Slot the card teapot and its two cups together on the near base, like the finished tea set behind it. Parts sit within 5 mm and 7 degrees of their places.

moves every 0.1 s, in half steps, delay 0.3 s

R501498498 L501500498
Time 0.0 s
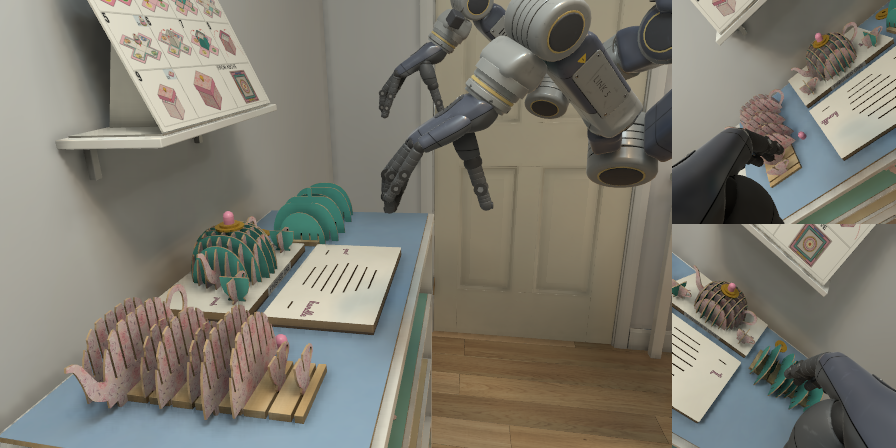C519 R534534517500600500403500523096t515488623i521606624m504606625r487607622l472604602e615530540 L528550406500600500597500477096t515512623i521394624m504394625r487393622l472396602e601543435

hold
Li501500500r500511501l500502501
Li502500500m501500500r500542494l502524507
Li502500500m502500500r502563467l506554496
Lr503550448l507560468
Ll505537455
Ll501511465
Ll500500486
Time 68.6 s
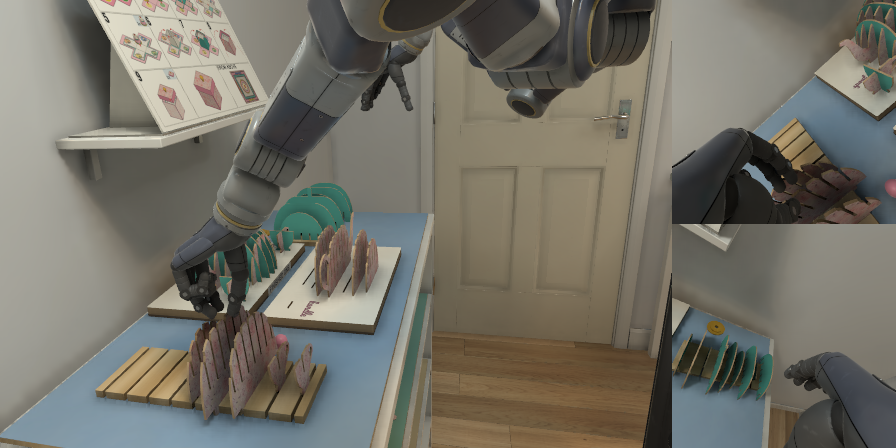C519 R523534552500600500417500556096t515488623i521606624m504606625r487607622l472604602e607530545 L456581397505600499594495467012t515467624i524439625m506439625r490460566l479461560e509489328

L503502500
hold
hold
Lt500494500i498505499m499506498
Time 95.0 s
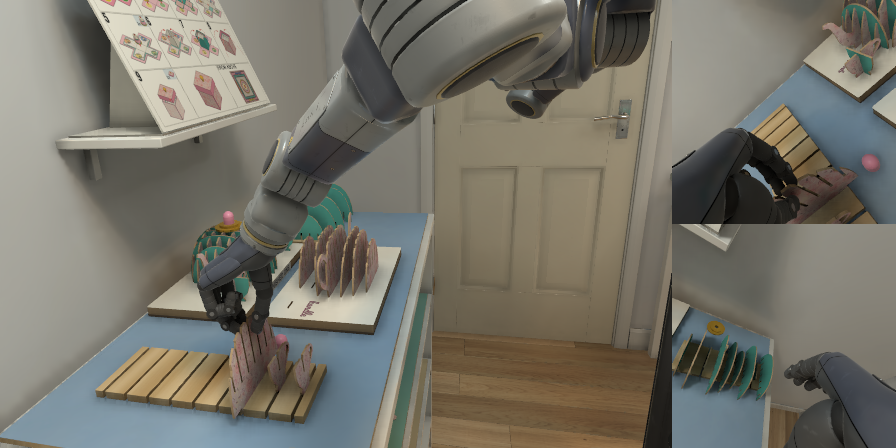C519 R523534552500600500417500556096t515488623i521606624m504606625r487607622l472604602e607530545 L464586395506600499594494467003t515462623i522444624m505444623r490460566l479461560e515497323

Lt500491498m500505498
Lt501489497i499506498
Lt502486495m501505497
Lt502485494
hold
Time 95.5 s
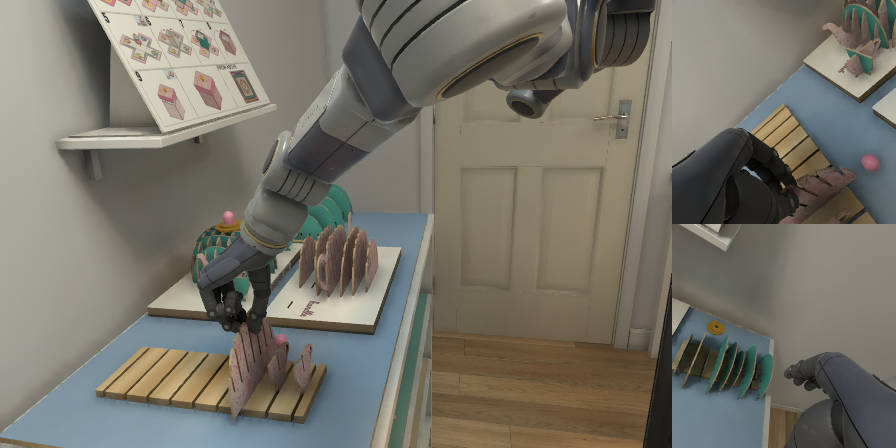C519 R523534552500600500417500556096t515488623i521606624m504606625r487607622l472604602e607530545 L464586395506600499594494467000t515460624i521446624m504447622r490460566l479461560e515497323

hold
L500478500
L500456500
L502446499
L503450500
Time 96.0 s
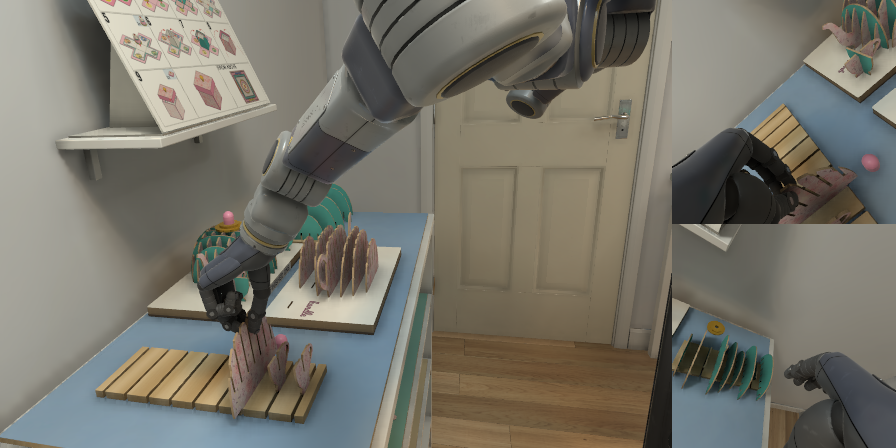C519 R523534552500600500417500556096t515488623i521606624m504606625r487607622l472604602e607530545 L464586395507600499594493467000t515459624i521445624m505447622r490460566l479461560e515497323

L503468500e500464507
Le495482509
hold
hold
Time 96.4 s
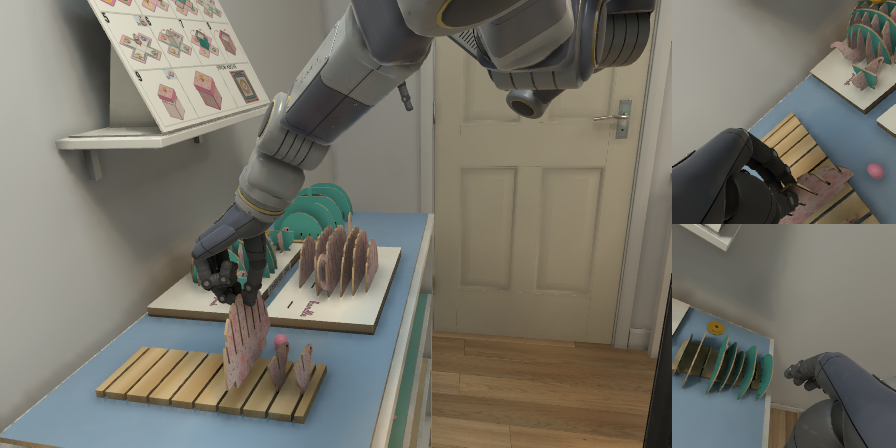C519 R523534552500600500417500556096t515488623i521606624m504606625r487607622l472604602e607530545 L464575395506600499594494467000t516459624i521445624m505447622r490460566l479461560e517488323

L502498499
hold
L502498499
L500498497
hold
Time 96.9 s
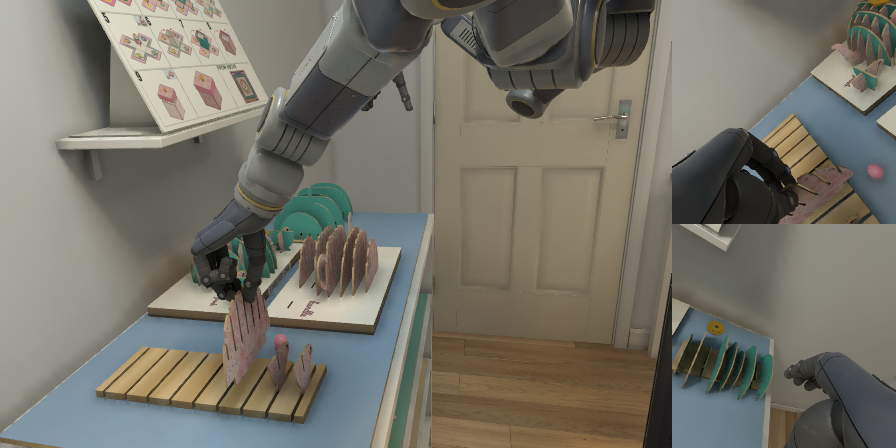C519 R523534552500600500417500556096t515488623i521606624m504606625r487607622l472604602e607530545 L464575396506600499594494467000t516459624i521445624m505447622r490460566l479461560e516485324

hold
hold
L507498520
L513498540
L516498553500502500500
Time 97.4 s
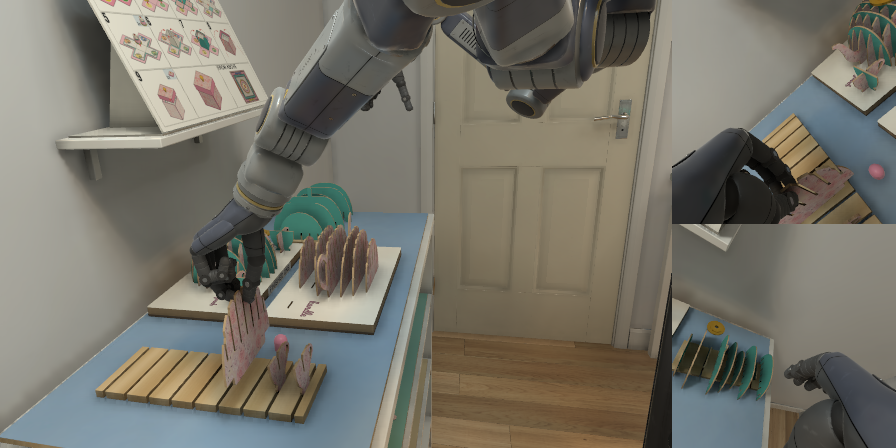C519 R523534552500600500417500556096t515488623i521606624m504606625r487607622l472604602e607530545 L464575395506600499594494467000t516459624i521445624m505447622r490460566l479461560e517485324

L518498562
L521498577501502502500
L524498587e429532555
L526498596e421530568
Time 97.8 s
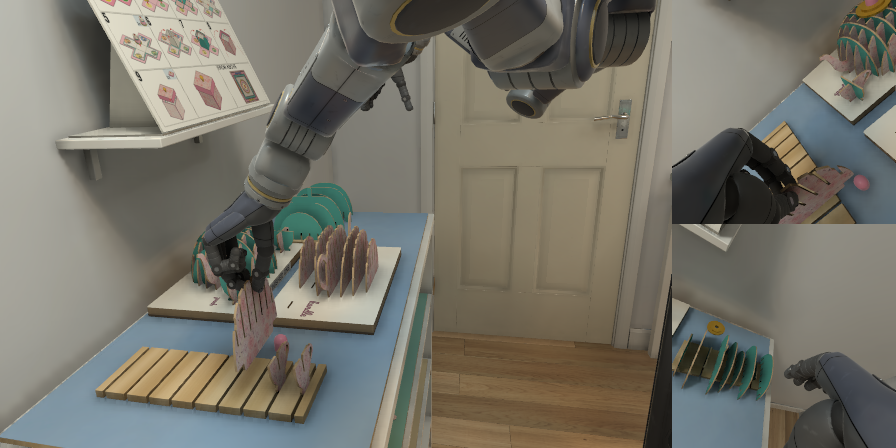C519 R523534552500600500417500556096t515488623i521606624m504606625r487607622l472604602e607530545 L466574404506600499594493467000t516459624i521445624m505447622r490460566l479461560e512489326

L527498600501502502500e422530583
L528498602e427528592
L528498602501502502500e435530603
L530500601e443530607
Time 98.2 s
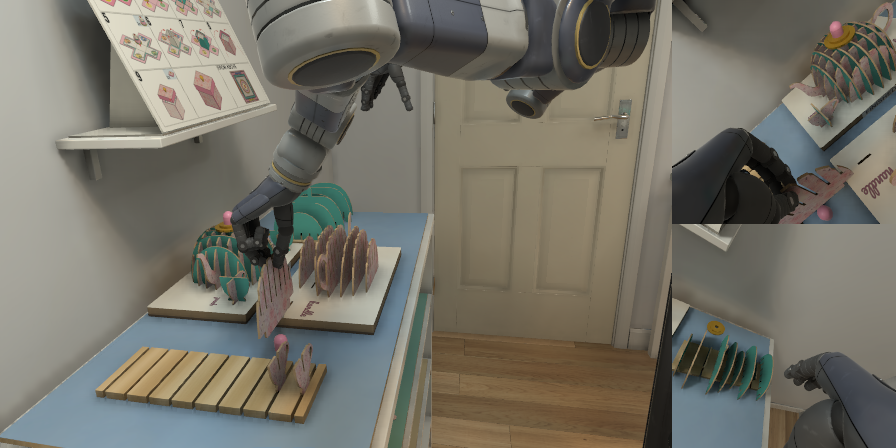C519 R523534552500600500417500556096t515488623i521606624m504606625r487607622l472604602e607530545 L471574424506600499594494466000t516459624i521445624m505447622r490460566l479461560e497496338

L527498600501502502500e456522610
L527496600e465516612
L527498600503502500500e477516611
L527504598504502502500e486520604
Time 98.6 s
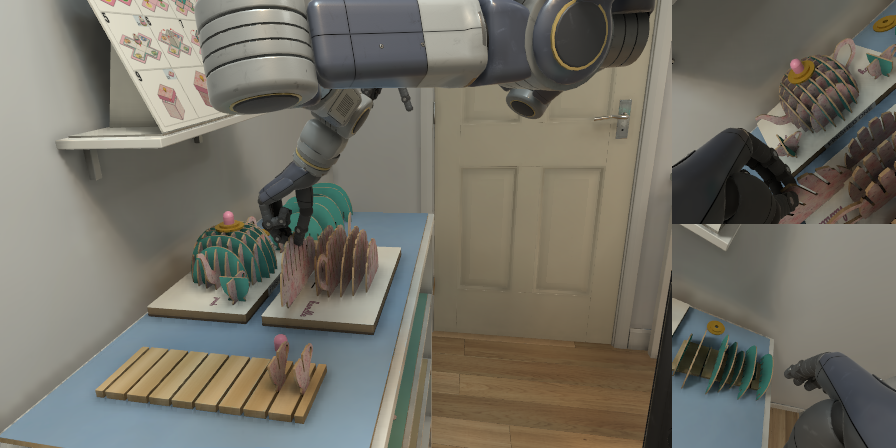C519 R523534552500600500417500556096t515488623i521606624m504606625r487607622l472604602e607531545 L476574447505600500593495465000t516459624i521445624m505447622r490460566l479461560e483502359

L524510587e495518595
L518522559e502524572
L510530530e502522536
L505520509e502512516
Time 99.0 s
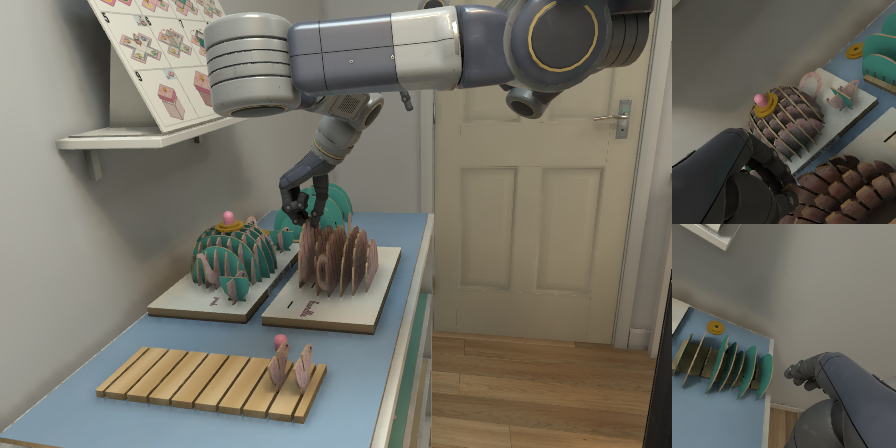C519 R523534552500600500417500556096t515488623i521606624m504606625r487607622l472604602e607530545 L482575469504600501593497463000t516459624i521445624m505447622r490460566l479461560e477506383

Le501504504
hold
hold
hold
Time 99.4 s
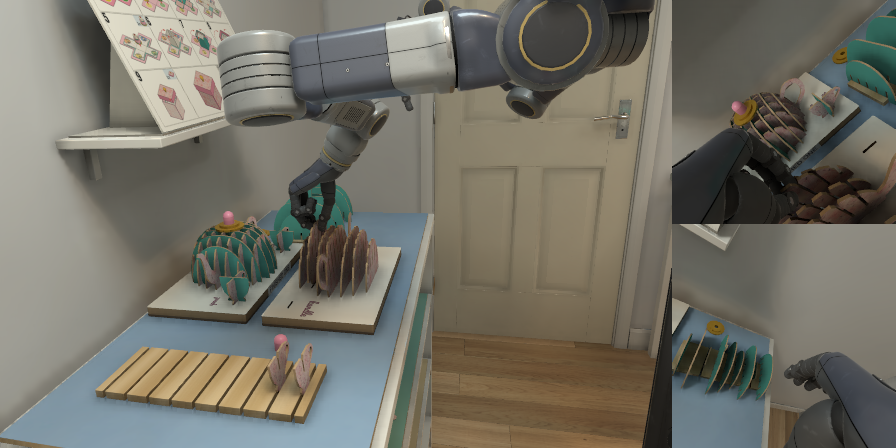C519 R524534552500600500417500556096t515488623i521606624m504606625r487607622l472604602e607530545 L484580476504600501593497463000t516459624i521445624m505447622r490460566l479461560e477509394

hold
L500500497
hold
hold
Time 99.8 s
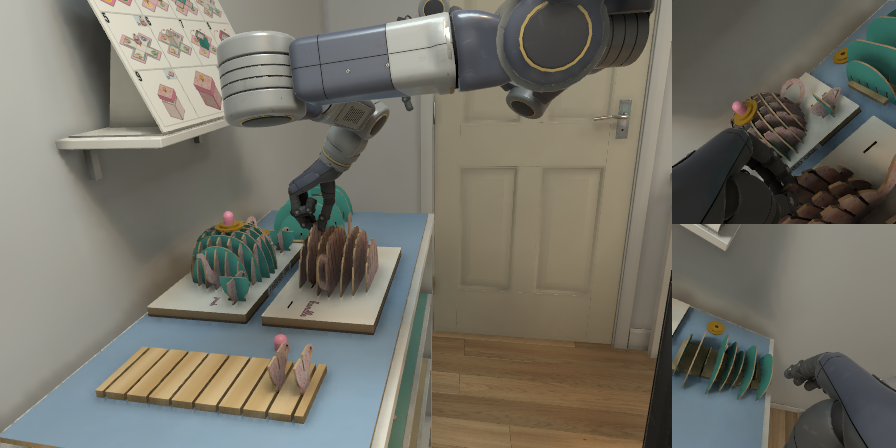C519 R524534552500600500417500556096t515488623i521606624m504606625r487607622l472604602e607530545 L484580475504600501593497463000t516459624i521445624m505447622r490460566l479461560e477510393

L500502497
L500506500
L500510500
L502510499
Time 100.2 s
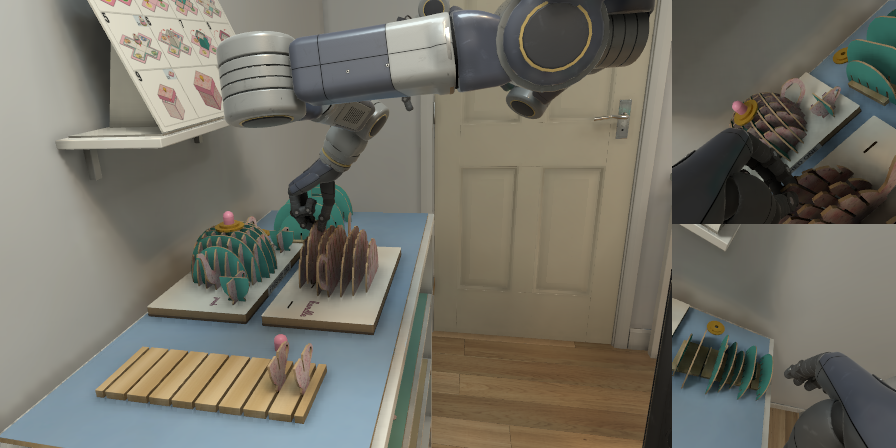C519 R524534552500600500417500556096t515488623i521606624m504606625r487607622l472604602e607530545 L483580475504600501593497463000t516459624i521445624m505447622r490460566l479461560e477510393

hold
hold
hold
L502506496
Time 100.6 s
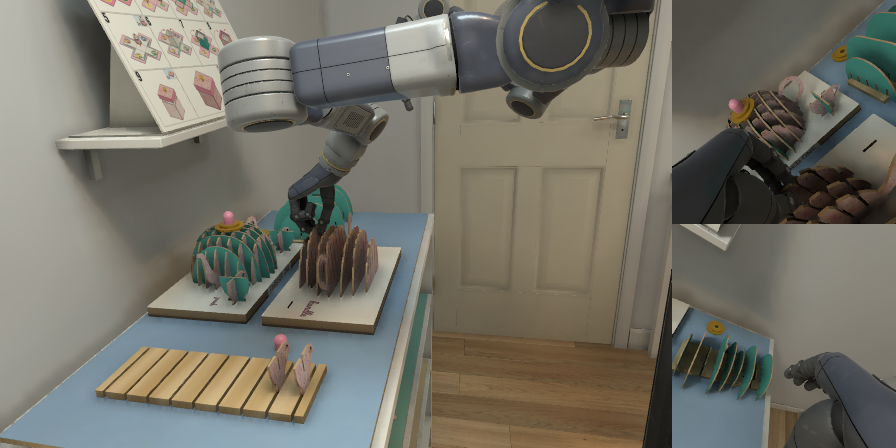C519 R524534552500600500417500556096t515488623i521606624m504606625r487607622l472604602e607530545 L483582476504600501593497463000t516459624i521445624m505447622r490460566l479461560e478511394

L502512496
L502510499
hold
hold
hold
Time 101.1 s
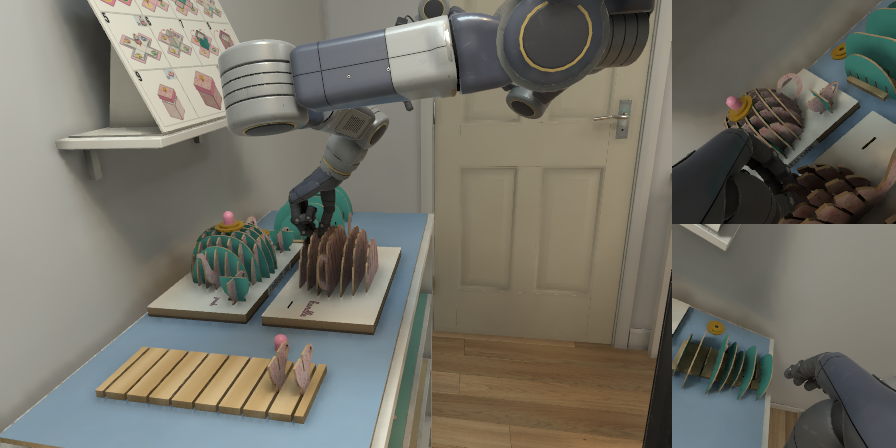C519 R524534552500600500417500556096t515488623i521606624m504606625r487607622l472604602e607530545 L483584475504600501593497463000t516459624i521445624m505447622r490460566l479461560e478512393

Lt498504501i500497500m500496501
L500498497t498505501i499497500
Lt498507502i499497500m500496501
Lt499503501i499497500m500495501
Lt500498500i501498501m500498502
Lt501496499m500500501
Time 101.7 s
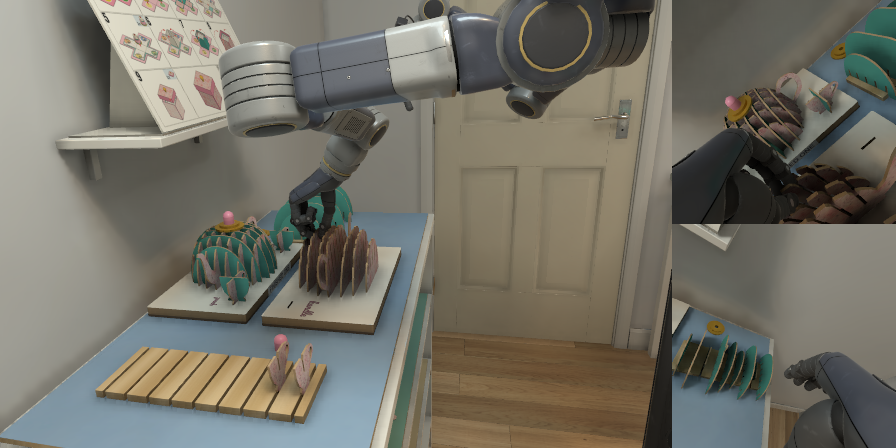C519 R524534552500600500417500556096t515488623i521606624m504606625r487607622l472604602e607530545 L483584475504600501593497463003t514462625i520443624m505444623r490460566l479461560e478512394

Li501500501m499502501
Lt500498499m499501501
hold
hold
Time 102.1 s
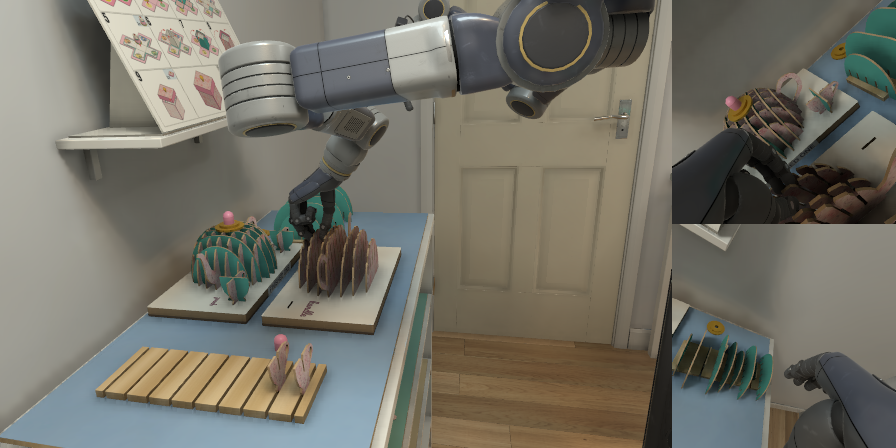C519 R524534552500600500417500556096t515488623i521606624m504606625r487607622l472604602e607530545 L483584475504600501593497463007t514463625i521440625m505441624r490460566l479461560e478512394

hold
L500478497t501506500i503499500m502498500
L501458494500504500500
L501450479500520500500m502498500e495462461
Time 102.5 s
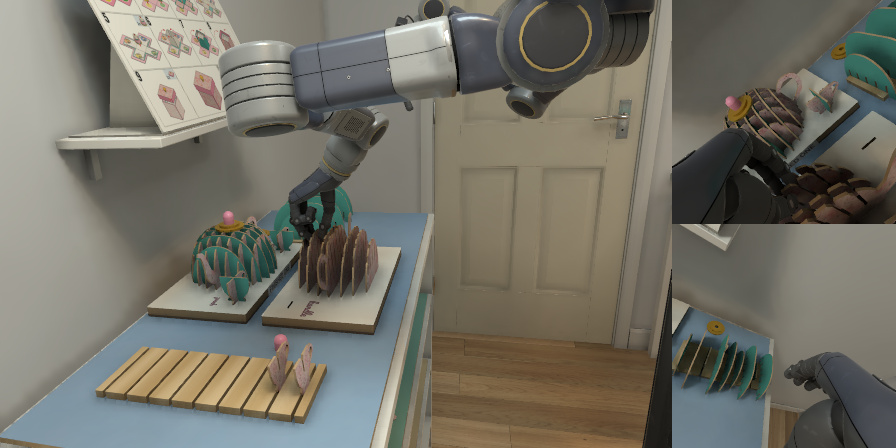C519 R524534552500600500417500556096t515488623i521606624m504606625r487607622l472604602e607530545 L483584475504600501593497463004t514461624i521440625m504442625r490460566l479461560e478512394

L502454463500536500500e496456430
L501470452501550502500t500501500e503464409
L499490446501556502500e513474402
L499504443500556500500e519476407
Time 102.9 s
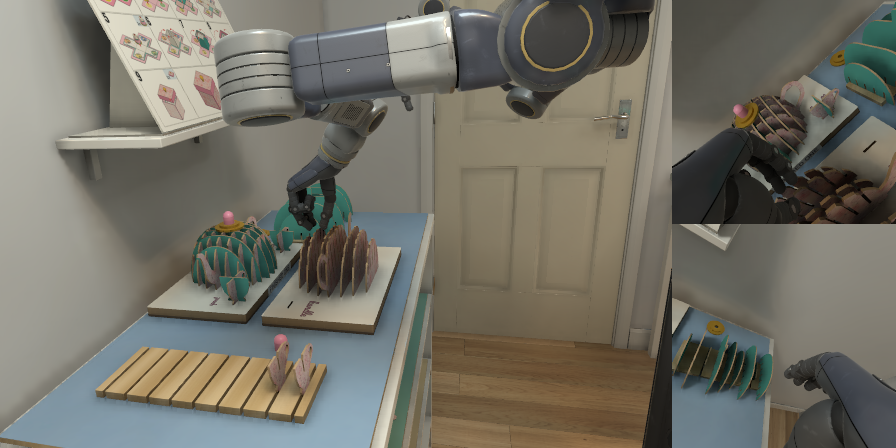C519 R524534552500600500417500556096t515488623i521606624m504606625r487607622l472604602e607530545 L483577474504600501590497457011t515466624i524439625m506440625r490460566l479461560e477508390

L500508444500558500500e524468413
L501512446500558500500e526460429
L503512448501558502500e527450449
L502510453503552500500
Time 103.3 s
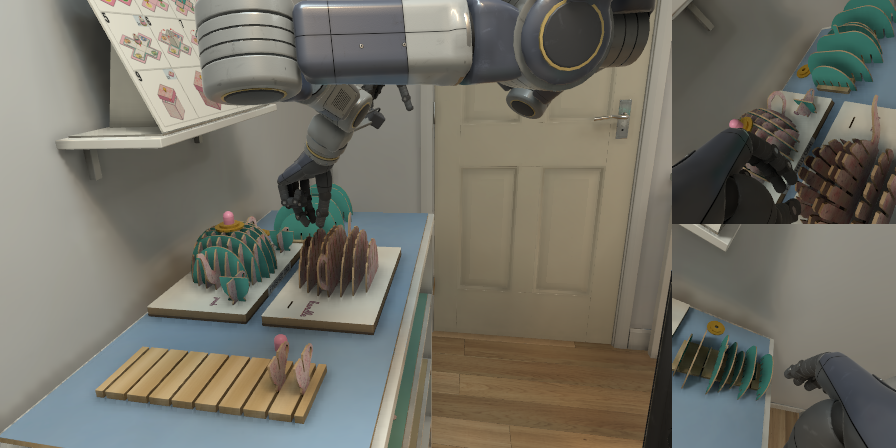C519 R523534552500600500417500556096t515488623i521606624m504606625r487607622l472604602e607530545 L483573463503600500567498426012t515467624i524439625m506439625r490460566l479461560e479500369

L499508460503544500500
L498506464501540502500e515498471
L499508463500542500500e518556451
L501510459500544500500e523584445
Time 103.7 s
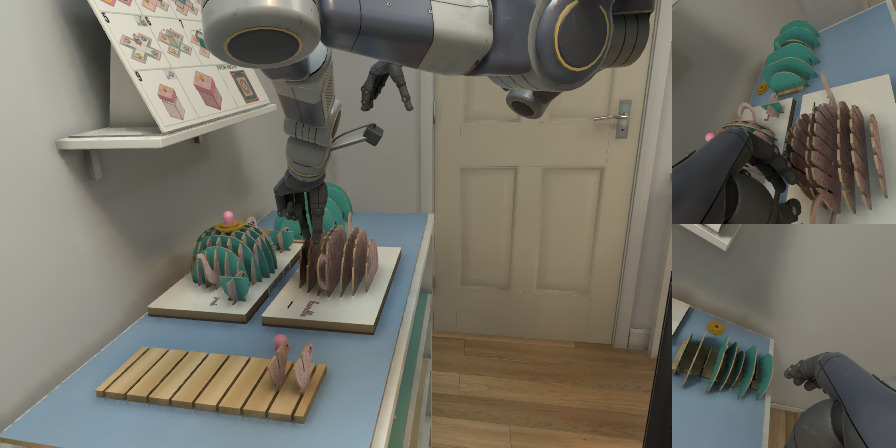C519 R523534552500600500417500556096t515488623i521606624m504606625r487607622l472604602e607531545 L483576452503600499530498405012t515467624i524439625m506439625r490460566l479461560e485490356

L503510455502548499500
L504510449502554499500
L503510448503558500500
L501510449501560502500e510538493
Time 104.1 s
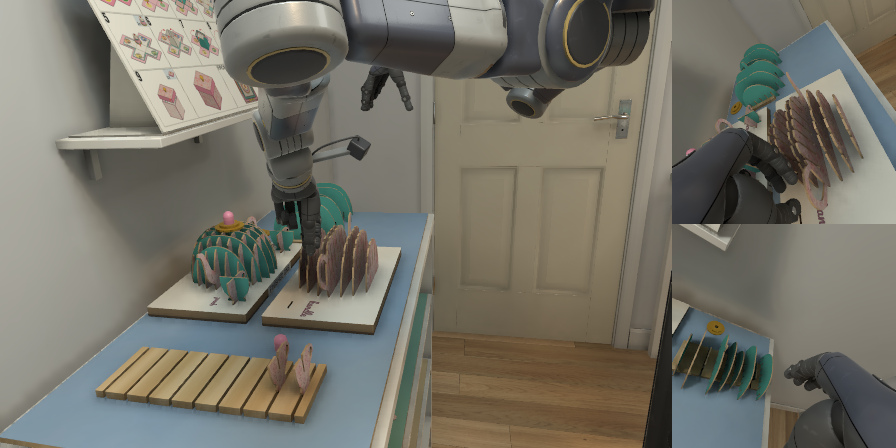C519 R523534552500600500417500556096t515488623i521606624m504606625r487607622l472604602e607530545 L482578443502600499500499400012t515467624i524439625m506439625r490460566l479461560e490498346

L500512447501560502500e501522502
L501512446500560500500e496516508
L501512446500558500500e493510510
L500512447502558499500e488506517
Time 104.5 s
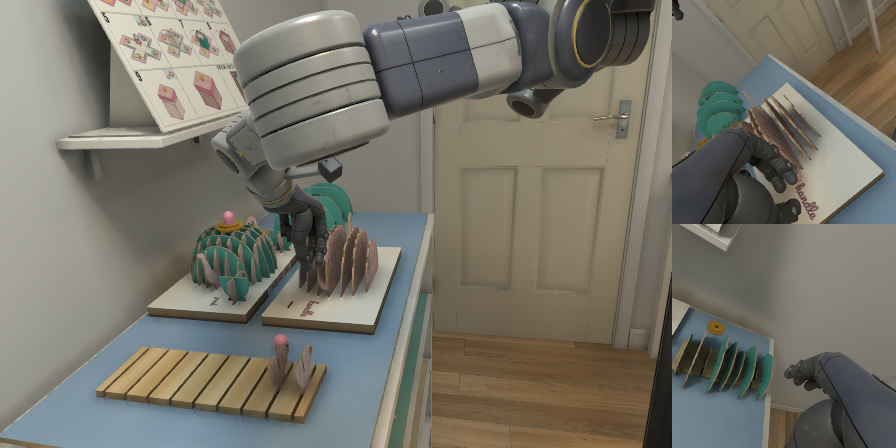C519 R523534552500600500417500556096t515488623i521606624m504606625r487607622l472604602e607530545 L482580432502600500459501409012t515467624i524439625m506439625r490460566l479461560e495510340

L500512444502558499500e486504518
L501510446500558500500e486500518
L500510447500558500500e485496519
L500512447499558498500e485494519
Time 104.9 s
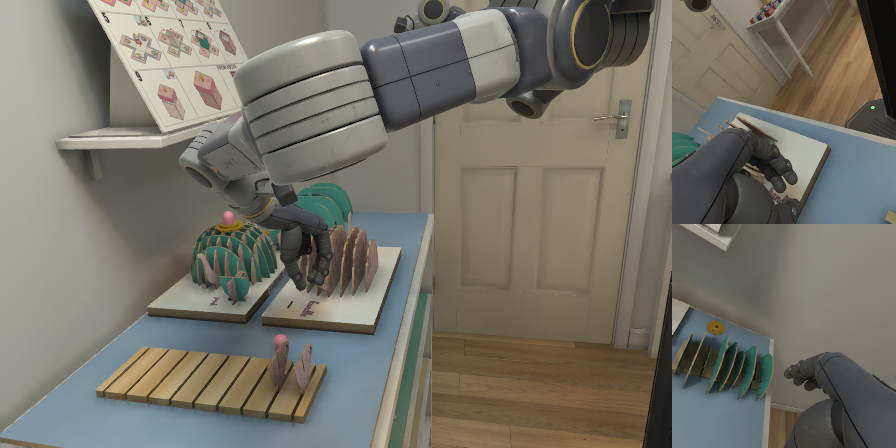C519 R523534552500600500417500556096t515488623i521606624m504606625r487607622l472604602e607530545 L482583421503600500424502435012t515467624i524439625m506439625r490460566l479461560e494513341

L500512447499558498500e483484521
L500512447500558500500e483480521
L500512447500556500500e488484514
L502510450499554498500e491492512
